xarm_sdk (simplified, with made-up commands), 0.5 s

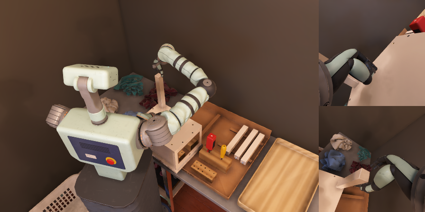R 520 -82 516, 1 -1 -100, 71 70 0, 58, tips 12 4 104, 18 75 105, 3 75 105. L 378 -156 271, 34 -23 -91, -75 51 -41, 0, tips 18 -37 68, 15 -40 104, 5 -37 62. Base. Camera -584 -503 1373, 67 27 -69, 29 -95 -9
right.set_servo_cartesian([519.8, -81.8, 515.6, -179.9, 0.7, 134.5])
right.set_gripper_position(612)
right.move_thumb(12.2, 4.1, 103.9)
right.move_index(17.7, 74.6, 105.2)
right.move_middle(3.5, 74.9, 105.0)
left.set_servo_cartesian([377.6, -156.5, 270.7, -155.6, 0.0, -124.4])
left.set_gripper_position(0)
left.move_thumb(17.7, -37.3, 67.5)
left.move_index(14.5, -39.7, 104.4)
left.move_middle(5.3, -36.8, 62.3)
base.move(0.0, 0.0, 0.0)

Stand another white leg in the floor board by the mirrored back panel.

right.set_servo_cartesian([521.5, -90.2, 521.2, -180.0, 1.4, 135.5])
right.set_gripper_position(527)
right.move_thumb(13.2, 9.6, 103.9)
right.move_index(17.7, 70.1, 105.2)
right.move_middle(3.5, 70.8, 105.0)
left.set_servo_cartesian([380.6, -152.5, 276.5, -157.3, 1.0, -124.3])
left.move_thumb(17.8, -37.3, 67.1)
left.move_index(14.2, -40.3, 105.0)
left.move_middle(4.4, -36.4, 62.3)
base.move(0.1, 0.1, 0.0)
